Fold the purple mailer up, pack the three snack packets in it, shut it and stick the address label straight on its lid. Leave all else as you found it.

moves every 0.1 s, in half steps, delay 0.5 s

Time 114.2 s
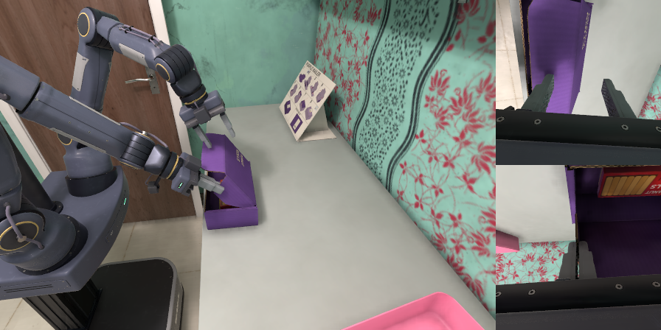C536 R478618386578562509487503599002e391521352 L478598414537593504592463510064e396528458

Re498500508
R496496498500500502500
R480484494498500508500
R466470488496502512500
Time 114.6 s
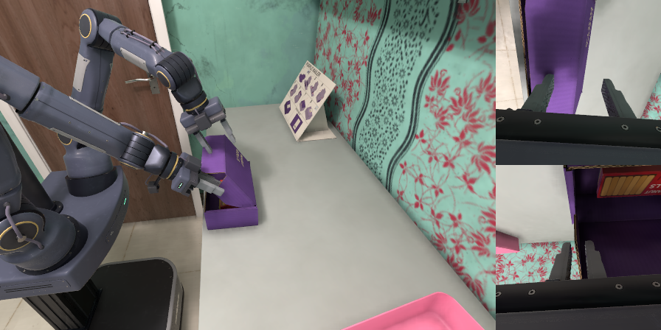C536 R478618386578562509487502599017e391521352 L478600412537593504592463510064e397529458

R474474484496504518500
R492486480496504522500
R504494478496504524500
R504496478496506524500e524506456
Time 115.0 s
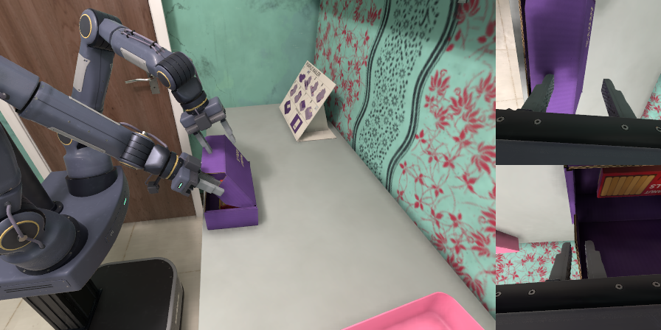C536 R478617386577563509487502599018e391521352 L478600412537593504592463510064e397529458

R504494470494508532500
R506494460490508542495
R522498470490488544500
R542506486490464540500
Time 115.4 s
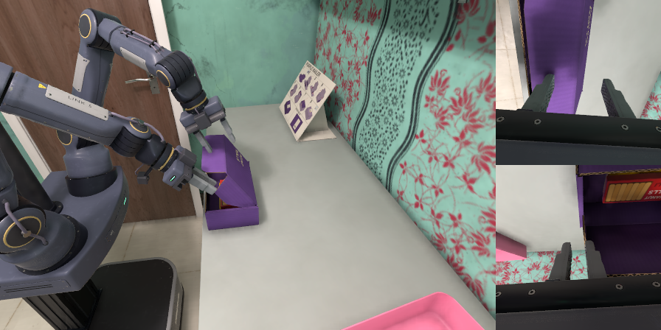C536 R474613381567574505489504599017e384520346 L478600412537593504592463510064e397529458

R558512494490448538493
R568516498492436536500
R574520502494424534500
R572524506500414526500
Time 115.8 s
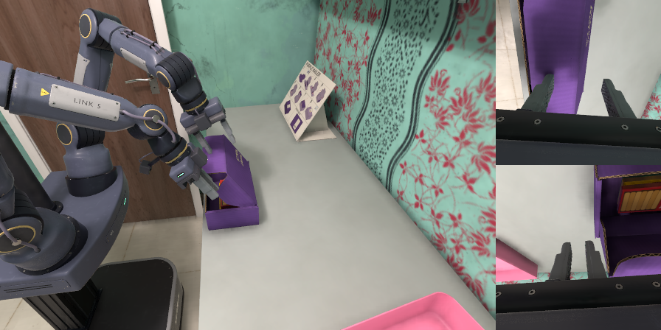C536 R476612375548588498491506599018e389521341 L478600412537593504592463510064e397529458

R566530512506410518493
R556532520512412510500
R548534530516414506500
R534532548516428504500
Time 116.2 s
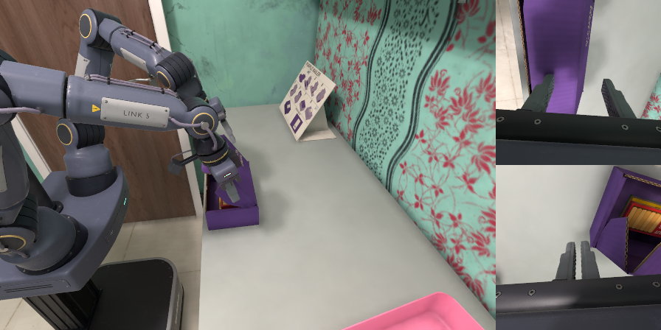C536 R492616374517598507445503583007e413532341 L478600412537593504592463510064e397529458

R522532572514442502500
R506528596512460500500
R494528618510472498500
R488526628510480498500
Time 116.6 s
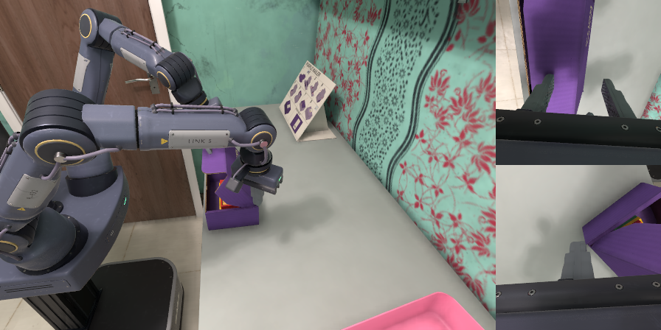C536 R503622377499598518408492539000e429546341 L478600412537593504592463510064e397529458

R484524626510484498500
R488518588506490498500
R494506536
hold
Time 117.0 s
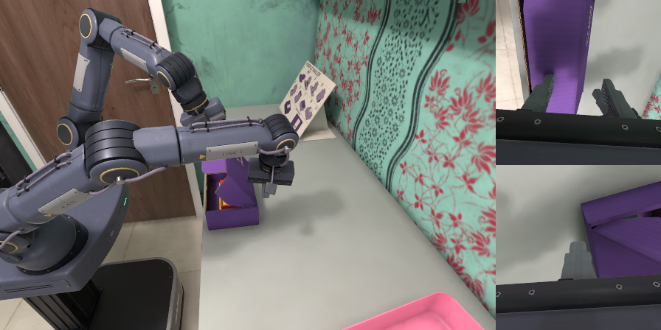C536 R507629394489596526401488500000e441562348 L478600412537593504592463510064e397529458

hold
hold
hold
hold
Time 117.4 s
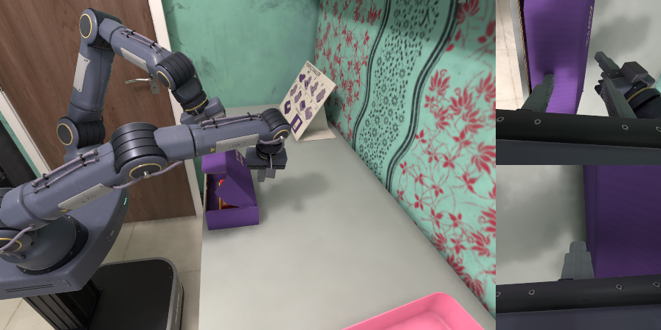C536 R505634416487595529401489490000e444570362 L478600412537593504592463510064e397529458

R498498498
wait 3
R490518502500498500500 L498498502
R484536502 L500498502
R482528500500498500500 L502498504
R484510498 L500502504500498500500
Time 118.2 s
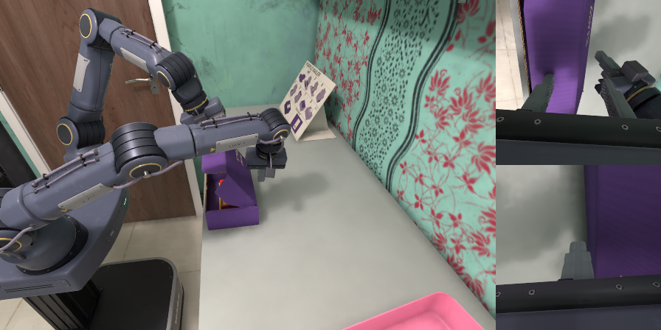C536 R506634415487595530401490490000e444570362 L478600412537593504592463510064e397529458

R488500500 L492514502
L486526500
L484534498
L486534498
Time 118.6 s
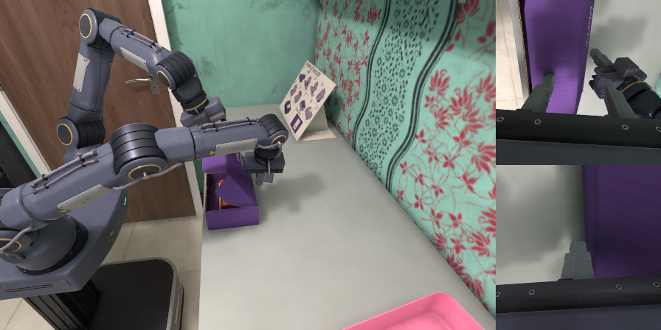C536 R504639416486595530401489489000e444570361 L479600412537593504592463510064e397529458

L490536500
L494538500
L498540500
L502540500
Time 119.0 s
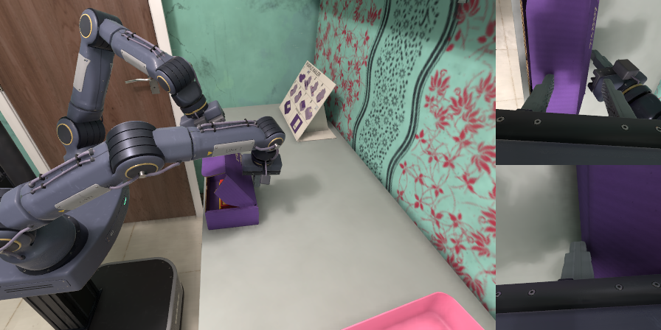C536 R502639416487595530401490489000e443568360 L477604413537593504592463511064e397529458

L502538500
L498538500
L494538500
L490536500
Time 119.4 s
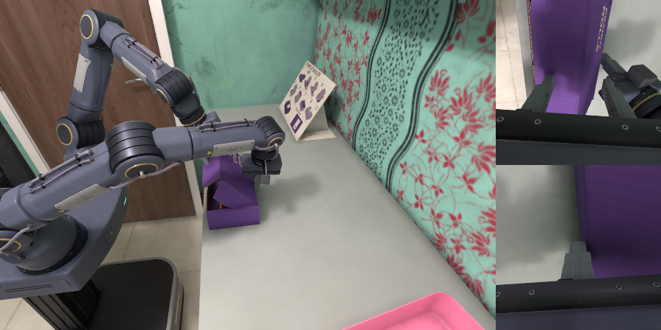C536 R502639416487595530401490489000e443568360 L475612413537593504592463511064e397529458

L490534498500500502500
L492534498500500506500
L492538500500500512500
L492538500498500516531
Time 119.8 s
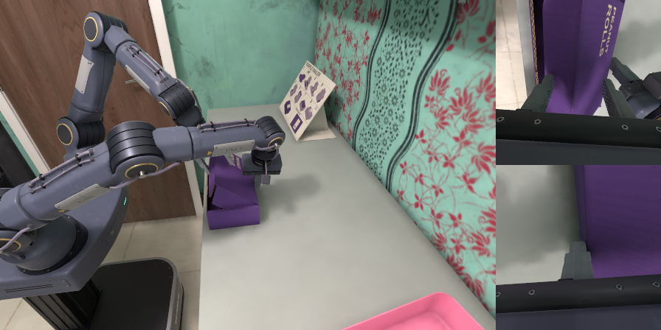C536 R502639416487595530401490489000e443568360 L475620412536593504592464511064e400530456

L496526500
hold
hold
hold
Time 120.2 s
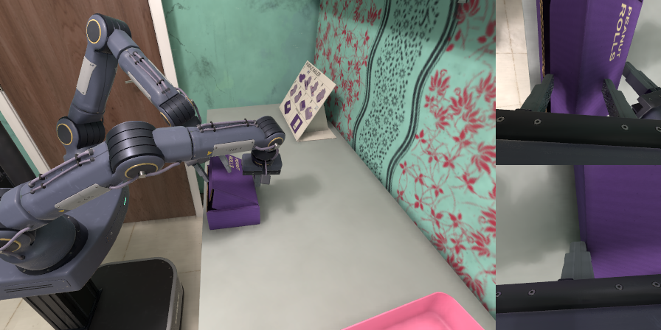C536 R502639416487595530401490489000e443568360 L473627412534594504593466511065e402532455

hold
R500494492 L496500500
R514472460500500498500 L494514498
R526448422502500494500 L492530498
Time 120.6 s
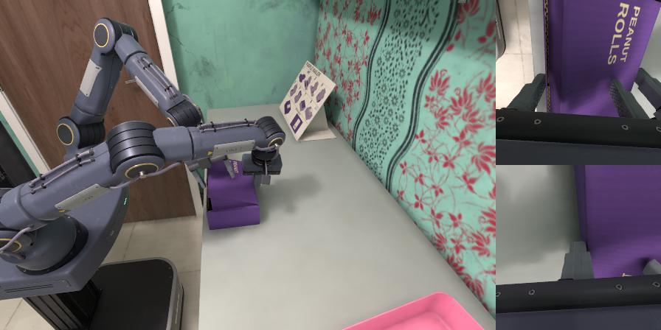C536 R502639416487595530401490489000e443568360 L472632412528596503595472511093e406534455

R526440392502500490500 L492538498
R522444380502500490500 L492540498500500502500
R518448376500500490500 L496526500
R516452388500500492500
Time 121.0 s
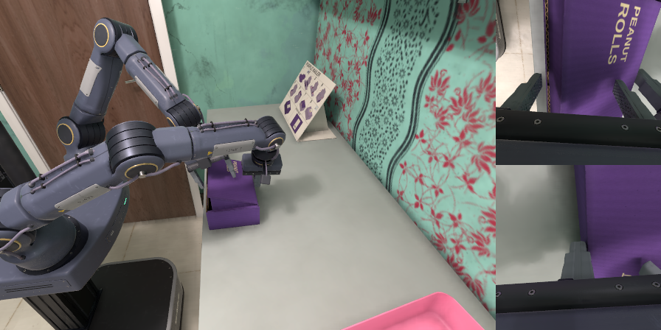C536 R502638414487595529401490488000e443568359 L472632412528596503595472511096e406534455

R510468426500500494500
R502490476
hold
L496504500
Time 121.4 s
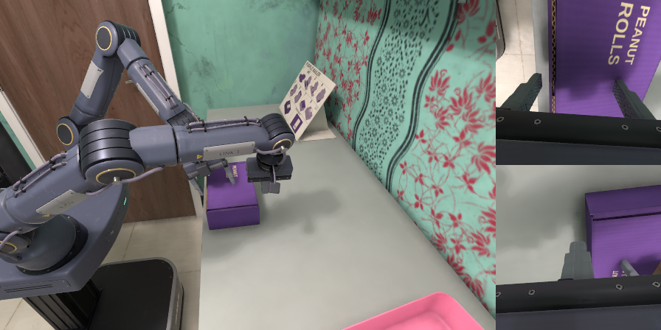C536 R508626391493595531401496489000e440561346 L471639412528596504595472512096e408536453

hold
hold
R498500502
R498500504
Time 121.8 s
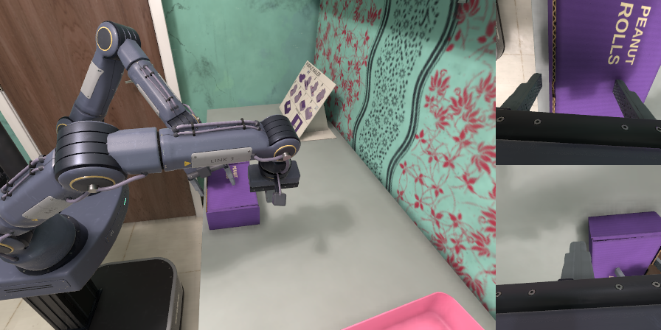C536 R510621378496595531401500488000e437557338 L471639412528596503595471512096e408536453

hold
hold
hold
R478482486514498486524 L490478500
R460468474530496474500 L482450498
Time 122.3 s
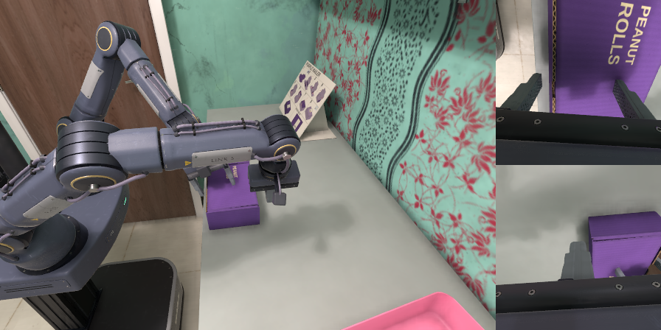C536 R510621379496595531401500488000e437557338 L471639412528596504595471512096e408536453

R448456468536496466530 L478432496500502502495
R448460470538492454500 L474434510
R446462470540490440500 L468438526498500506479
R452466472530496430500e386462420 L454450542498500510500
R460470478512508426500e394470442 L440466556498500512500
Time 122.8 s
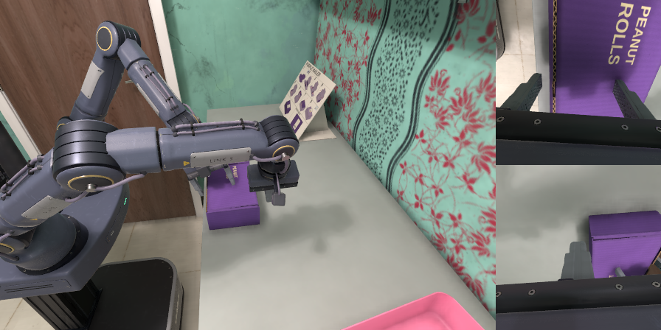C536 R509621378499594534401504488000e435554334 L471638412528596503595472512096e407535453

R472480486494524432500e418482460 L432482564500500512485
R482488488482536442500 L432492562500500514500
R486492490478542450500 L434496560498500514483
R488492492476546452500e506488520 L436498560498500514500
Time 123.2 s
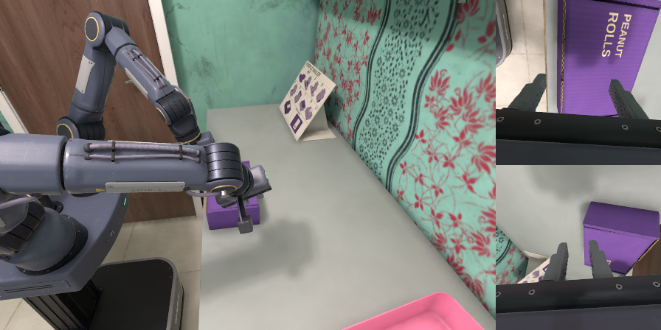C536 R497611370531572561412547490030e406540308 L464623415525597503596475511075e396529461

R488492494476546454500e534486544 L436498558498500512500
R488488494478542456500e558492556 L436498558500500512484
R492490496486528470500e548500542 L428498566500500514500
R496494498 L420496570498500516500
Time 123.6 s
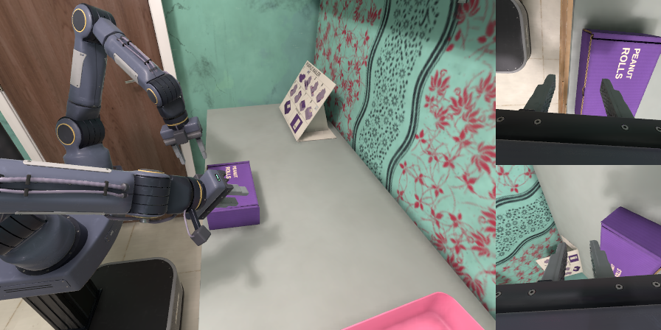C536 R492608367568554551439579498030e394537303 L452619426517599502598483511060e387526469

L442496548498500512500
L476498518
hold
hold
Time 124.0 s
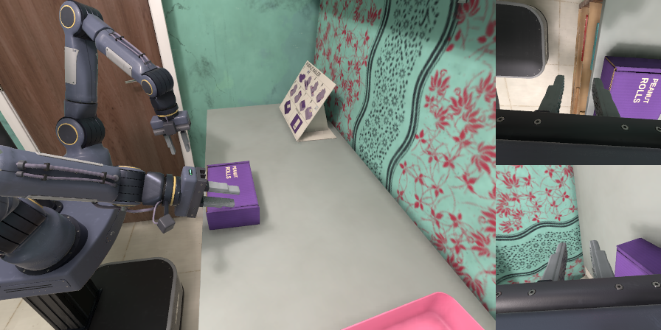C536 R489607366593532517467595498030e399535310 L438619439508600501599492511030e375524475

hold
hold
B499500497
B495500484
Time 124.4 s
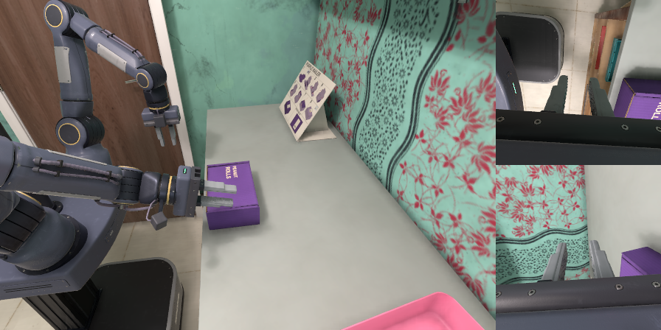C536 R489606365595528511472596497030e402535312 L427618449500600499599500511028e364523478

B490499466
B486499451
B483499442
B482500439
B485500446
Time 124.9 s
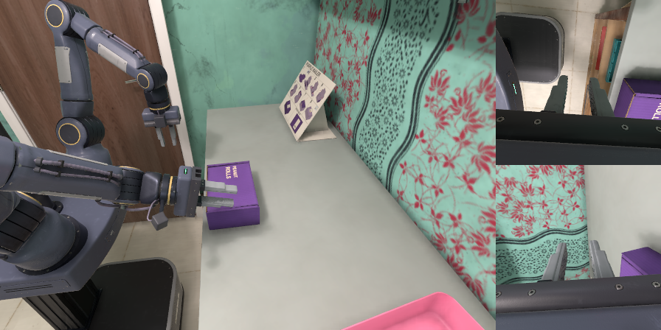C536 R489606365595528511472596497030e402535312 L428619449500600500599500511028e364523478

B489499459
B494499479
hold
hold
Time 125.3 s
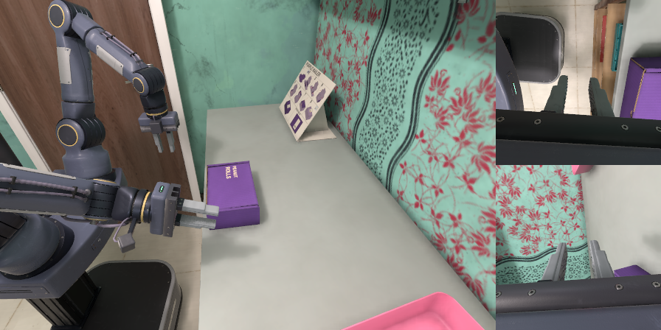C536 R477606346596528498472596501030e384535305 L428618437500600500600500497028e369523474

hold
hold
R496498492
R492504448500494500500
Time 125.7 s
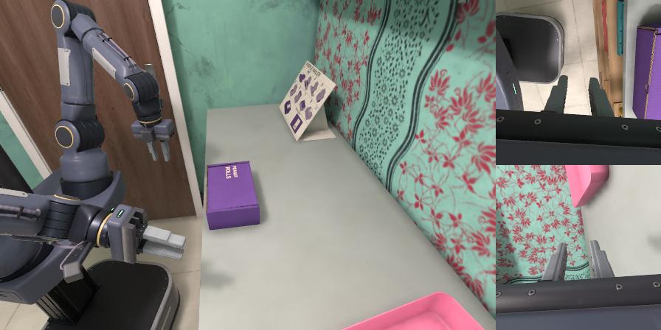C536 R465606329595528487473596504030e368535300 L427618426500600500599500485028e374523470

R488510400500490500500
R482514374500488502500
R482514374500488502500e434516460
R482514374500488502500e438530448
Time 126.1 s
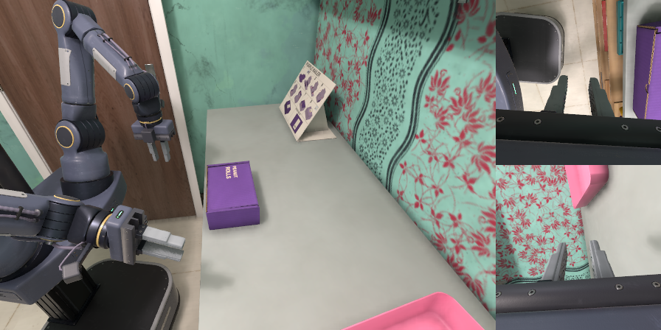C536 R465606330595528487473596504030e368535300 L427618426500600500599500485028e374523470

R482516376500488502500e438544438
R484512396498490502500
R486510414498492500500
R490508428500492500500e438582434
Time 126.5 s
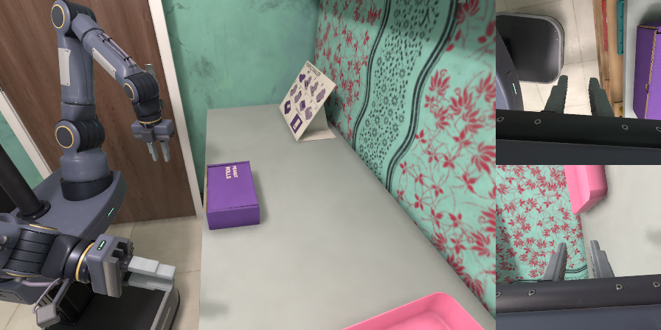C536 R463608312596528492472596503030e357534296 L427618426500600500599500485028e373523470

R492508432500492500500e440590436
R494506436e470552466
R496508446498496500500e508504496
R498510450498494500500e526484508
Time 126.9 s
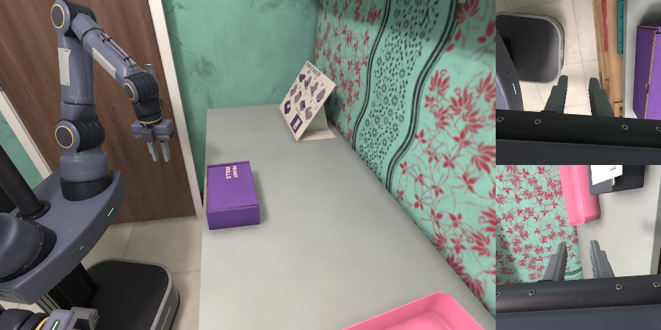C536 R460611285595530501470595500030e342545282 L427618426500600500599500485028e374523470

R506522454500494500500e532502496
R522546456500496502500e540534476
R528548468500496502500
R514524488
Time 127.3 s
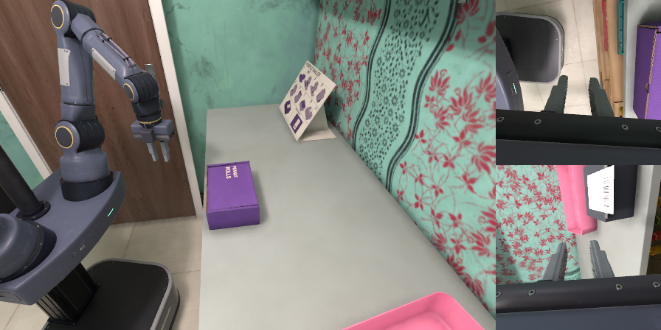C536 R458613272595530505470595499030e334557274 L427618426500600500599500485028e373523470

hold
R496496502
hold
R506510502500500496500
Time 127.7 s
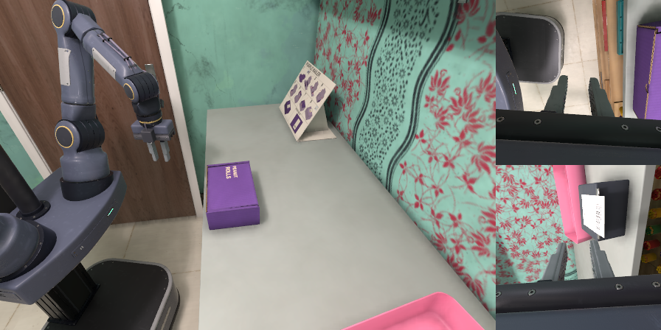C536 R460619261595531508469595497030e341559272 L427618426500600500599500485028e374523470

R518532504500502488500
R530546506502502482500
R536546504502502478500
R538534506502500480500
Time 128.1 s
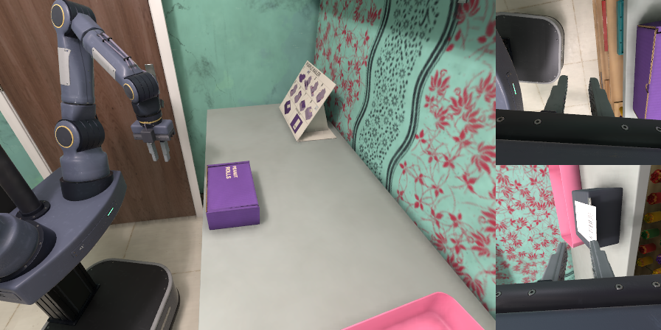C536 R462623259595531510469595497030e344561271 L427618426500600500599500485028e374523470

R536520506502500488500
R534506506500500494500
R532502506
R524498504500500498470
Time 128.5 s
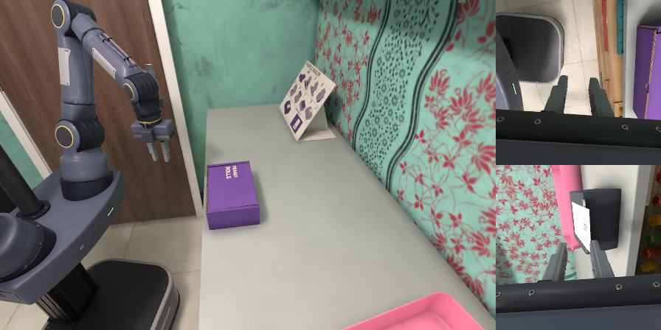C536 R466629260597524509476597498030e343574265 L427618426500600500599500485028e374523470

Re506510500
R500498502
hold
hold
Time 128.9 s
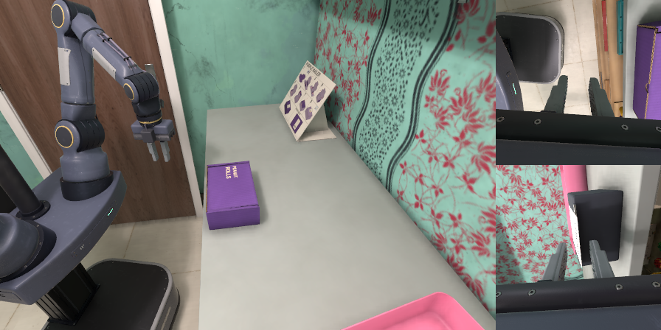C536 R474634260599514509486599499030e348589261 L427618426500600500599500485028e374523470

hold
hold
hold
R496490502
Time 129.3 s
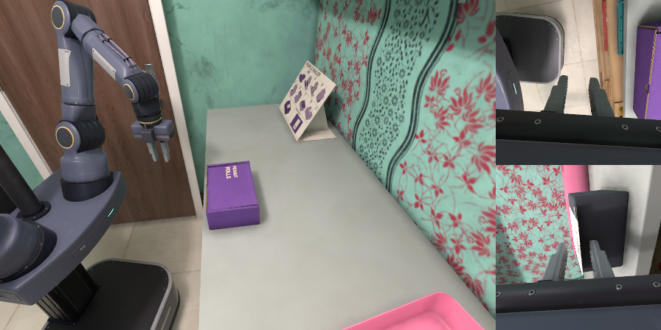C536 R478635261599513509487599499030e350591261 L427619426500600500599500485028e373524470

R494468502500502504500
R486440502
R476424502498500504500
R466422510498494502500
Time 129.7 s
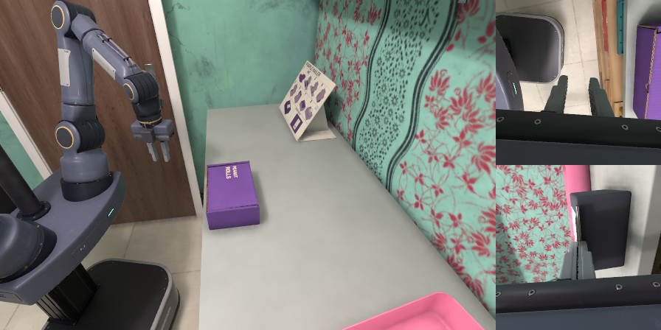C536 R478634261599513509487599499000e350591261 L427618426500600500599500485028e373523470

R454428526500488500500e472416526
R442442542502480496500e462432524
R432452558502474492500
R432462570502472490500
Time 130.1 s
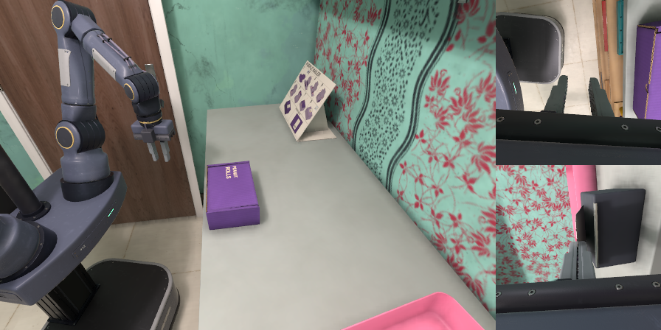C536 R475624261598515508485599499000e347581263 L427618426500600500599500485028e373524470

R440466578502474490500
R460476588502482494500
R486488596e484498504
R504498602500500500500e490520490
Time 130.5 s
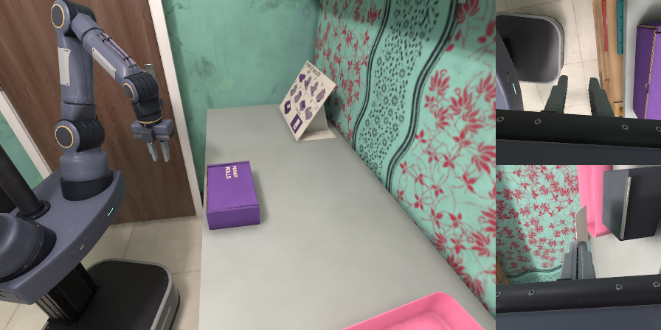C536 R466612267597514519487599497000e342568268 L427618426500600500599500485028e374523470

R512502604500504502500
R512502600498504502500
R510504596498502504500e538494502
R508504594500502504500e566442528
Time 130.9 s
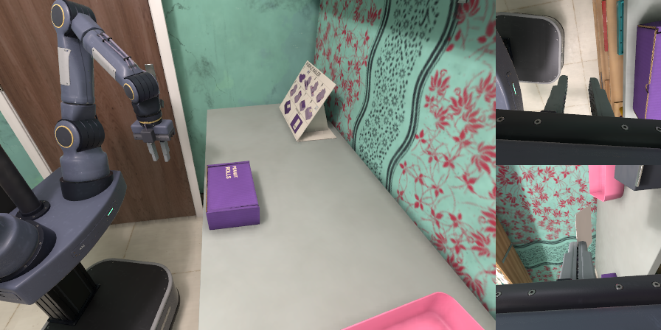C536 R455606284594509533492600497000e335559272 L427618426500600500599500485028e374523470

R512502598498504504500e586428544
R514504600498506504500e592440546
R514504604498508504500e596452548
R514504604498508504500
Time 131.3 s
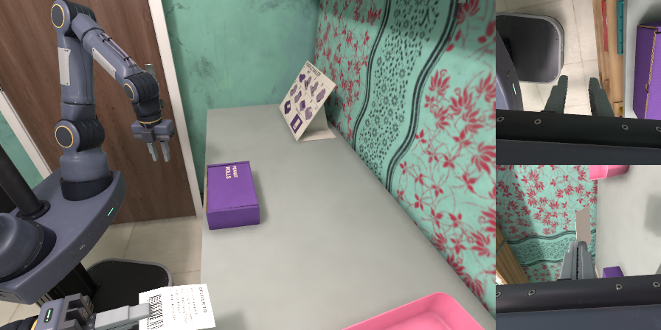C536 R458607305595510531490600497000e334566269 L427618426500600500599500485028e374523470

R514504602500506504500
R514504604500506504500e598494546 L506498498
R512506606498506504500e600502550 L544496486492494500500
R512506604498506506500e596506558 L588492474484488498500
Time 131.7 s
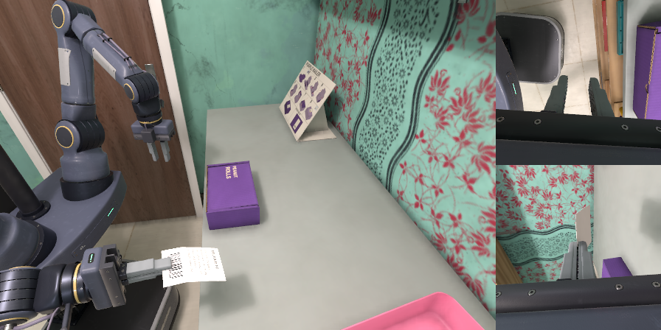C536 R461608327595513528487599497000e351554276 L427619426500600500599500485028e374523470

R514506608500506506500e596510566 L610490468482486498500
R514504606500506504500e594516574 L610490466482488498500
R512504608498506504500e590518582 L610488464480488498500
R512504606498506504500e580520586 L610488466480486498500
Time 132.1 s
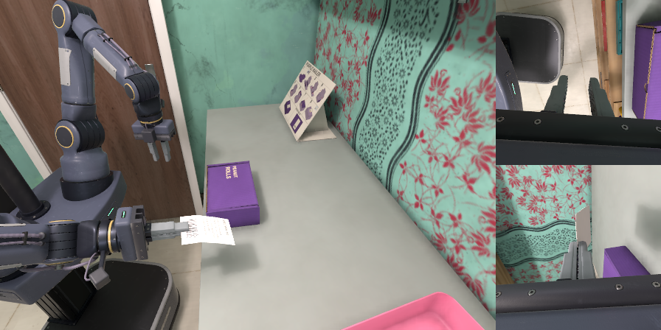C536 R465610348596516523485599497000e372549286 L429618425500600499599500486028e374523469

R512504606500506504500e572524590 L610490466480486498500
R514504604500506504500e562524592 L610490466480486496500
R514506602500506504500e554526596 L612488464480486496500
R512514592500506502500e546530590 L600488468482488498500
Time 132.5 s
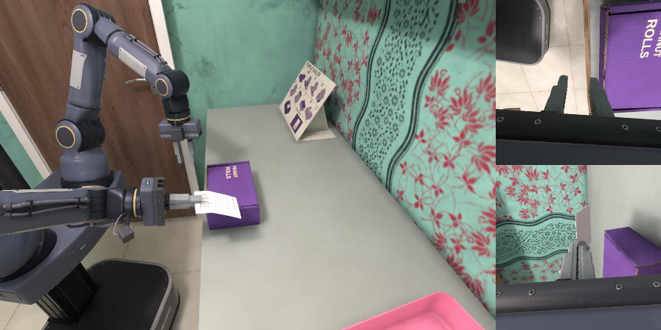C536 R468611371596519518481598497000e392551299 L452616418501599486600498495028e389526466

R510534572500504498500e544544578 L564492478490492498500
R506552546500502494500e538552558 L520496492496496498500
R500536522e522536532 L498496498
Re508514510 L496498500
